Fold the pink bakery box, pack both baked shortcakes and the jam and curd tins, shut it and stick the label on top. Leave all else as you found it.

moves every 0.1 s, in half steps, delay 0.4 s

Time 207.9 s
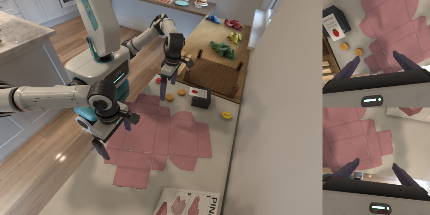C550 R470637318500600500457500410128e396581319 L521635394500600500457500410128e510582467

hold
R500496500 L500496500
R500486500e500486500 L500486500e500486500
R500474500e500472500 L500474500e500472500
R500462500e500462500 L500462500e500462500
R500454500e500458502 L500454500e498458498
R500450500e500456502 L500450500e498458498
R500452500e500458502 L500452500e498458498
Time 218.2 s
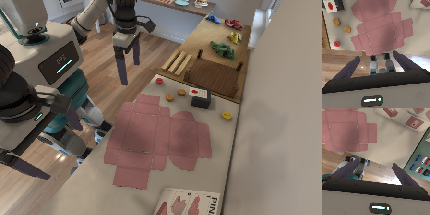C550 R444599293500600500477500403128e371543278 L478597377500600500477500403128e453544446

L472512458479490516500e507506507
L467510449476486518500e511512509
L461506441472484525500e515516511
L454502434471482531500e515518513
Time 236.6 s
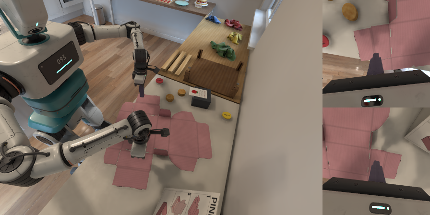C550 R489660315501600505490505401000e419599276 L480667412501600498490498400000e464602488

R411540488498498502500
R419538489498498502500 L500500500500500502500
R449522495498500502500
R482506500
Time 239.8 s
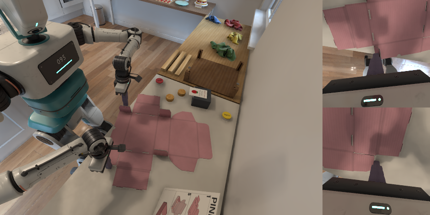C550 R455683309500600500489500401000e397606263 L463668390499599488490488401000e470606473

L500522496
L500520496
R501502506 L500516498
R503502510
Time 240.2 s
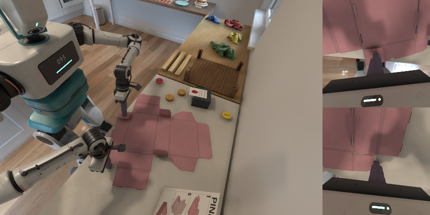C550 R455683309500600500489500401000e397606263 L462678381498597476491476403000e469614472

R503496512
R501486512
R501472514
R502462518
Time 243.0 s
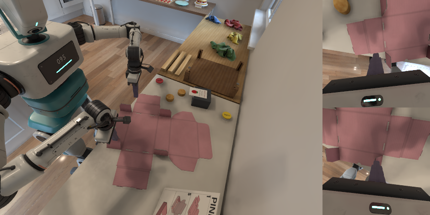C550 R462661332502599513490513401000e409601268 L480662410500600495490495401000e464602488

R538532404492500501500 L540536565
R534538407 L519516530
R532542409496500498500 L505502506502500498500
R532544409494500499500
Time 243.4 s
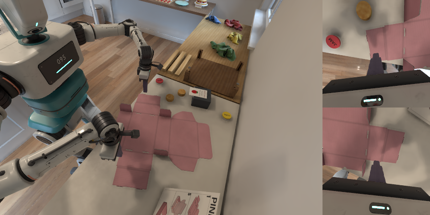C550 R470661313500600505490505401000e407599268 L491669426499600498490498401000e459602496

R526534431
R513516469
hold
hold
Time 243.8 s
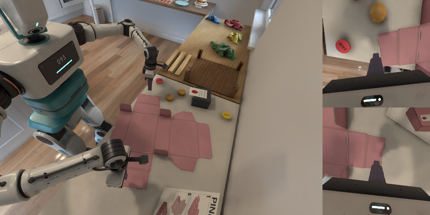C550 R478670290500600502490501401000e407602267 L496674435500600500490500401000e457604499

R500500500
R500514500 L502514500
R502538500 L504540500
R502548502 L504550500
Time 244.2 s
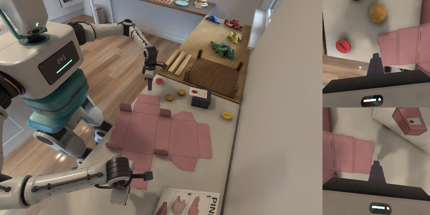C550 R481674283500600500490500400000e407603268 L496673435500600500490500401000e457604499

R502538504 L502538498
R501522506 L499520494
R501510510 L497508490
R501502514 L499502490
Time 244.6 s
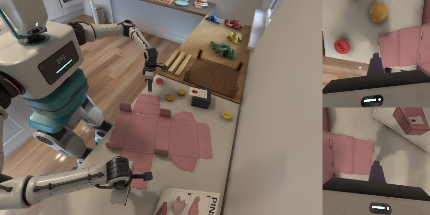C550 R481677283500600500490500401000e407605268 L496677435500600500490500401000e457605499

R502502520
R502496518 L500500498
R501486514
R503468514508500499500 L500500496
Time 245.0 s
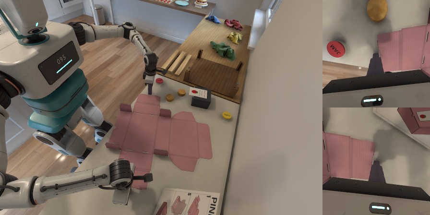C550 R481683284500600499490499401000e408607269 L496683433500600500490500401000e458607497

R504454518518500498500
R504452526526500498500
R505456536534500495500e487492491
R506464548540500494500e489498493
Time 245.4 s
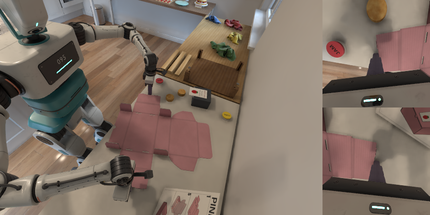C550 R481681286500600499490499401000e408606269 L496683434500600501490501401000e458607497

R508478562542498496500e490506497
R508500572536498497500e498518502
R508518570524500498500
R505530552
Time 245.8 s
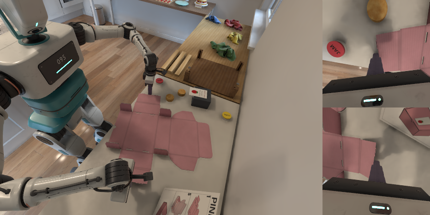C550 R482672290502599515489515402000e406605267 L497683434500600501490501401000e458607497

R502540526498500500500
R498540504484500501500
R498530498474500502500
R500522498470500505500
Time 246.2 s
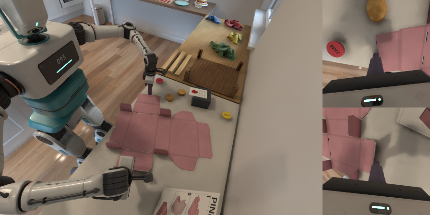C550 R483672304504592539490539408000e406608268 L496683434500600501490501401000e458607497

R500520500468500505500
R500522500468500503500
R500520498468500503500
R500514502474500502500
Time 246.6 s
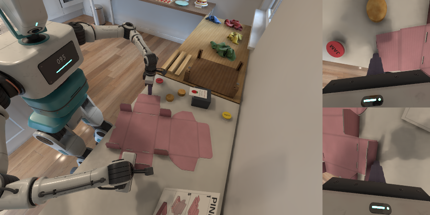C550 R483678305503597526490526404000e409608270 L496683434500600501490501401000e458607497

R503506508
R503496512498500500500
R501488510504500500500
R503476512506500499500
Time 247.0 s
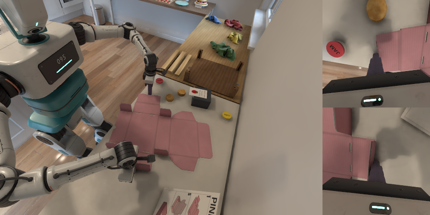C550 R483682304500600503489503401000e414608273 L496683434500600501490501401000e458607497

R503466514510498499500e495486494
R504458520510498499500e495480494
R503454528508500499500
R506454542
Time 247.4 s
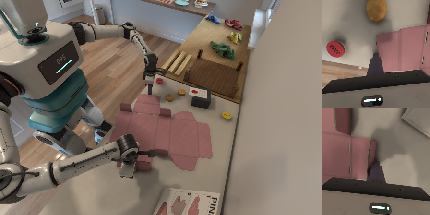C550 R483681305500600501489501401000e415607274 L496683434500600501490501401000e458607497

R507458556
R508470568
R509486576
R508496570
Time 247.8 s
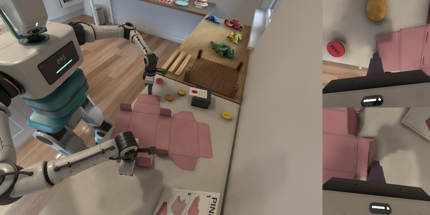C550 R483672309500600506490506401000e416603274 L497683434500600501490501401000e458607497

R508500562
R506504542
R502504518
R499498484e489494489
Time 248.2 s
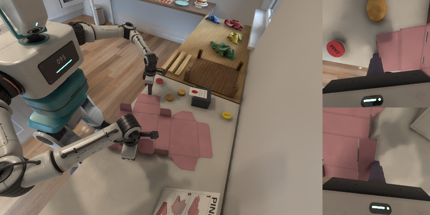C550 R485666322500600506490506401000e422602279 L496683434500600501490501401000e458607497

R495494444e473488472
R493478424
R491458424
R494434434
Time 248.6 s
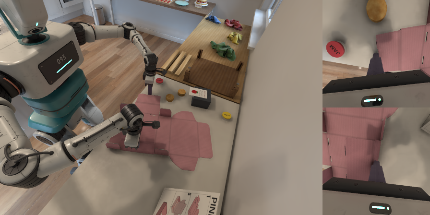C550 R486667329500600507490507401000e424602281 L496683433500600500490500401000e458607497

R493418446
R495422468500492498500
R498442500502478496500
R500468522502468496500
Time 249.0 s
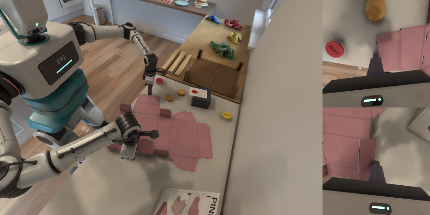C550 R484660314501600507490507401000e417598274 L496683433500600500490500401000e458607497

R501486536502464496500
R502496540501464494500
R502498542501464494500e511496509
R502498542501464494500e511494509
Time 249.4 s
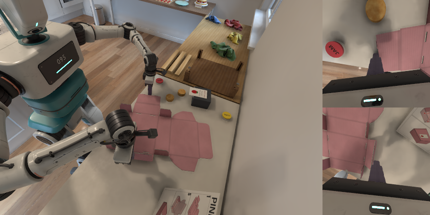C550 R483646309502600508498508400000e415594273 L496683433500600500490500401000e458607497

R504496542503464494500
R502498542503466494500
R502498542504466496500
R502496542503464494500
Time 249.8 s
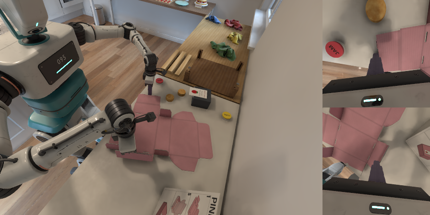C550 R484644319504599510528509404000e418593275 L496683433500600500490500401000e458607497

R502496542503464494500
R502498542501464494500
R502498542501466494500
R502496542503466494500
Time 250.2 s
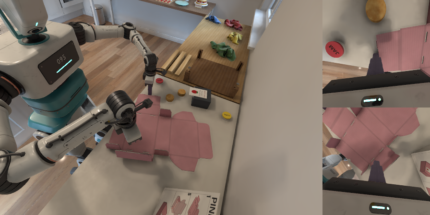C550 R484643328505599514553509416000e421593278 L496683433500600500490500401000e458607497

R502496542503464494500
R502498542504464496500
R500498542504464496500
R500496540501466494500e516496519
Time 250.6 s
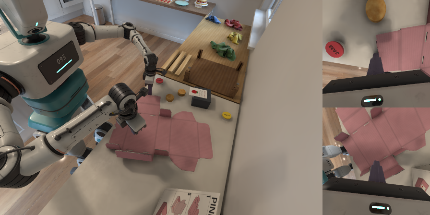C550 R484643336506599516572507431000e423594280 L496683433500600500490500401000e458607497

R502496540501466494500e511494515
R502500542503464494500
R500506542503464494500
R499532536503470494500
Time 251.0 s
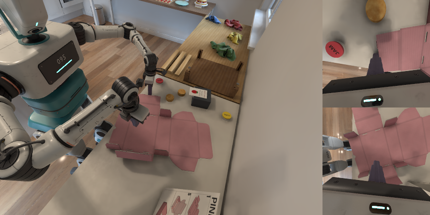C550 R485642346504598520590505456000e428594285 L496683433500600500490500401000e458608497

R500566526502478496500
R501568514500488498500
R501534506
hold
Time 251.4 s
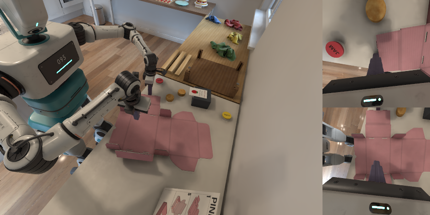C550 R485643355503597523598501482000e431596289 L496683433500600500490500401000e458607497

hold
R500500498
hold
R500506500502500500540
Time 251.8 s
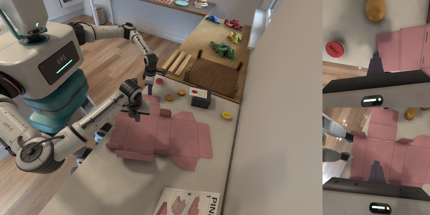C550 R485653358503597524599500489000e431601290 L496683433500600500490500401000e458607497

R502542500500498500540
R504578498500498500540 L502500498
R502588498500500500540e494536499
R502578498500500500540
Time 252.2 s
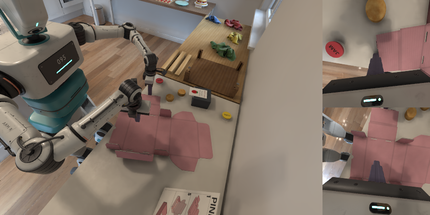C550 R485653358503597524599500489000e431601289 L496683433500600500490500401000e458607497

R500568500500500500533
R500560500
R500546500
R500532500
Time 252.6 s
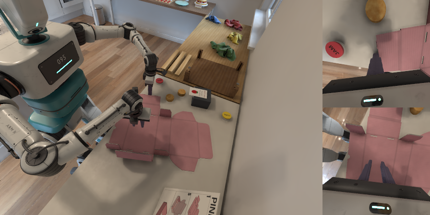C550 R485667358502597524600500490041e430607289 L497683433500600500490500401000e458607497

R500526500 L500500496
R500524500 L499498492
R500524500 L499490490
L499478488498500500500
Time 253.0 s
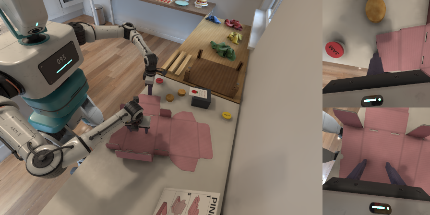C550 R485681358502597524600500490074e429614290 L497683433500600500490500401000e458607497

L499464484488500501500
R500524500 L498456476478500504500
L497454468470500505500e482488526
L494460458464502505500e478492528
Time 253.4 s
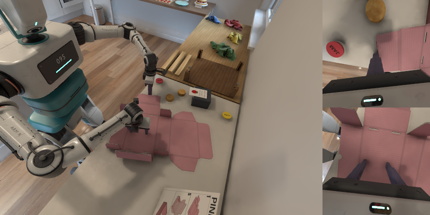C550 R485681358502597524600500490074e429614290 L497681433501600501490501400000e458607496

L493472446460502506500e478500526
L492490434460500506500
L494512432470500503500
L496526438482500502500
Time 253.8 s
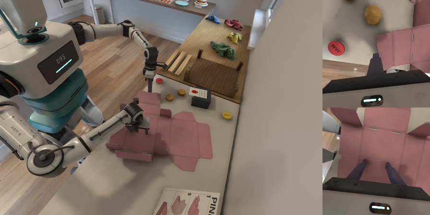C550 R485681358502597524600500490074e429614290 L496672429499599485490485402000e455604502

L499538462496500500500
L501542488508500501500
L502538502520500500500
L502526504530500497500
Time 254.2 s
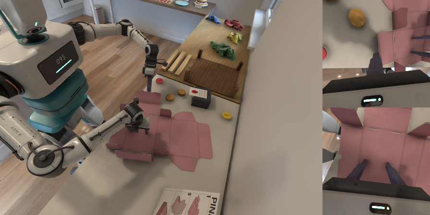C550 R485681358502597524600500490074e429614290 L495671416497592462491462408000e454608502

L502522502534500497500
L502522500532500497500
L502524500532500497500
L504520502532500497500
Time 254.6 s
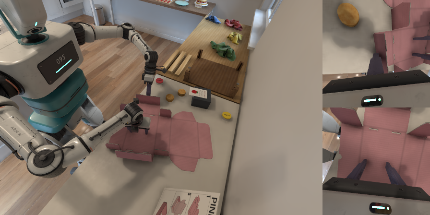C550 R485681358502597524600500490074e429614290 L494677414497595470491470405000e458609496

L503512494520500498500
L501502488
L501492490500500500500
L501482490494500501500
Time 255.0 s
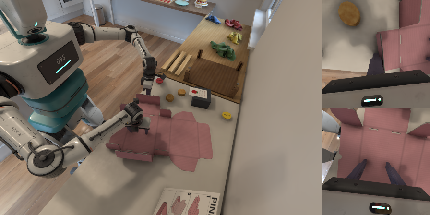C550 R485681358502597524600500490074e429614290 L494681414499600491490491401000e463609488

L501472486492500501500e497484512
L500464482490500501500
L499458472492500501500
L499454462494500501500
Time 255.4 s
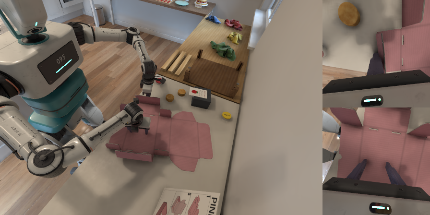C550 R485681358502597524600500490074e429614290 L494682414500600500490500400000e466608483

L497458448
L496466436496500500500
L495482424
L495498424498500500500
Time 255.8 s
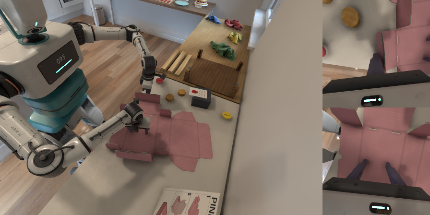C550 R485681358502597524600500490074e429614290 L494673411500600495490495401000e466604483

L496500434
L497504446e510494457
L499504468
L504502496
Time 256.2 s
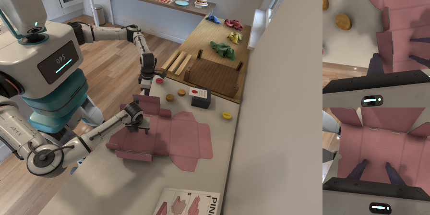C550 R485681358502597524600500490074e429614290 L493666398499600494490494401000e471603472

L507498535
L508498572
L500502590502500500500
L484504592504500500500
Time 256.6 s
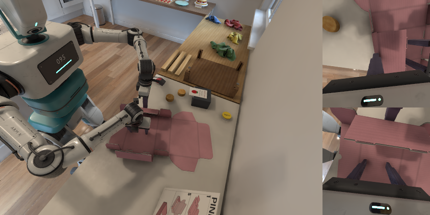C550 R485681358502597524600500490074e429614290 L492666389499600494490494401000e472602466

L452506569506500501500
L421508539506500501500
L405508513506500501500e491496517
L398506499506500501500
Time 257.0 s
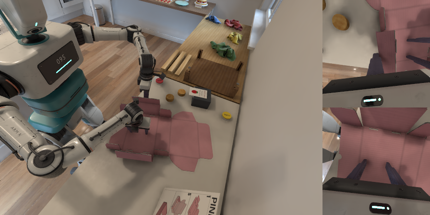C550 R485681358502597524600500490074e429614290 L491666404500600494490494401000e467602482

L397504489
L398506481504500502500
L406510464
L421514445
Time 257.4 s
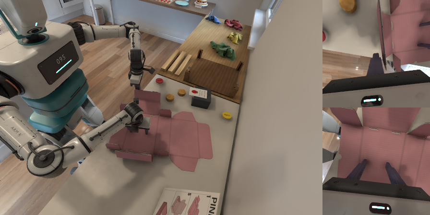C550 R485681358502597524600500490074e429614290 L474667412500600498490498401000e464602487

L457520430
L493522424e521508420
L508516451e510502451
L505506484
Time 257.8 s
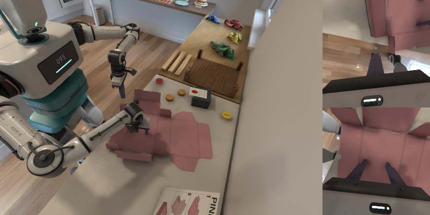C550 R485681358502597524600500490074e429614290 L452668406501600500490500400000e469604476

hold
hold
hold
hold
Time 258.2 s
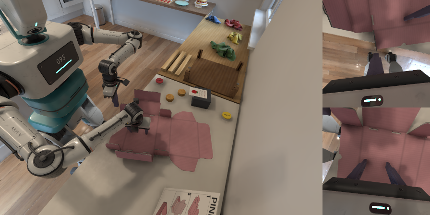C550 R485681358502597524600500490074e429614290 L449672394500600501490501400000e472606465

L506502499
hold
L506502499
hold
hold
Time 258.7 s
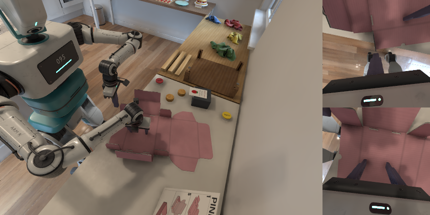C550 R485681358502597524600500490074e429614290 L449672394500600500490500400000e472606465

hold
L506496499
L512492497
L520484496500500498500
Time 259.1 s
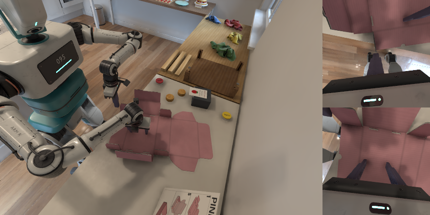C550 R485681358502597524600500490074e429614290 L450672394500600500490500400000e472606466

L526480498499500494500
L534476497499500486500
L542474496498500480500
L552474493498500476500
R496526500 L562480492497498472500
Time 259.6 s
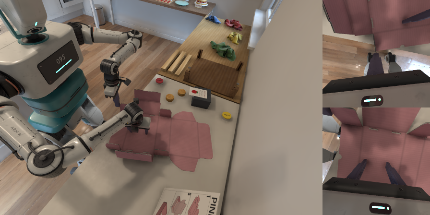C550 R485681358502597524600500490074e429614290 L452669393501600500490500401000e472604466

L570492494497498470500
L572500494497500470500
L572510495497500470500
L570516496497500472500
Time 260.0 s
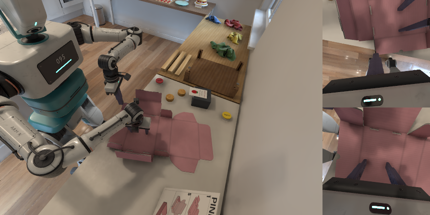C550 R486681358503597524599500490073e429614290 L460663392515599498489500401000e472599465

Re496510498 L564522496498500474500e500504498
L558524497500500478500e500506496
L548506498502500496500e501494506
L542482498503500514500
